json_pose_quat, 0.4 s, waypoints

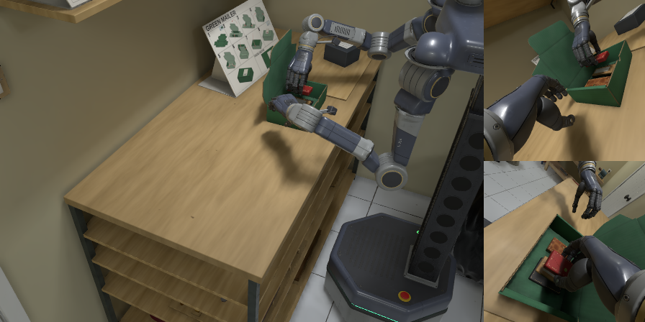R 499 -72 900, 0 2 -100, -2 100 2, 40, tips 15 18 124, 21 73 125, 4 72 125, -12 72 122, -27 90 109. L 483 152 914, 34 -37 -87, -59 63 -50, 45, tips 15 -17 124, 21 -77 125, 4 -77 125, -13 -78 121, -28 -80 109. Base. Camera 68 1361 1762, 33 -70 -64, -90 -43 0
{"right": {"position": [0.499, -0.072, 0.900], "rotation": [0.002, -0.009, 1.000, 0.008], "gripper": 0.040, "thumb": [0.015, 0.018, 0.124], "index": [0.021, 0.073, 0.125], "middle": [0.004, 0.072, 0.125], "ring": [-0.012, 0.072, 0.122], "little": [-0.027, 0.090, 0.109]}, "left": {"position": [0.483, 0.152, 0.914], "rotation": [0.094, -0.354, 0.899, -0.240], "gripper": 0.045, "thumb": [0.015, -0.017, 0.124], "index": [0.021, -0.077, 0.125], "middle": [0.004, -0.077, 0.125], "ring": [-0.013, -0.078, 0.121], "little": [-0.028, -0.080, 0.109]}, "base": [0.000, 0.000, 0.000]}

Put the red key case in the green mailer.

{"right": {"position": [0.499, -0.071, 0.859], "rotation": [0.002, -0.008, 1.000, 0.008], "gripper": 0.025, "thumb": [0.014, 0.036, 0.121], "index": [0.020, 0.064, 0.124], "middle": [0.004, 0.067, 0.123], "ring": [-0.012, 0.068, 0.121]}, "left": {"position": [0.482, 0.152, 0.914], "gripper": 0.046, "index": [0.021, -0.078, 0.126], "ring": [-0.012, -0.078, 0.122]}}
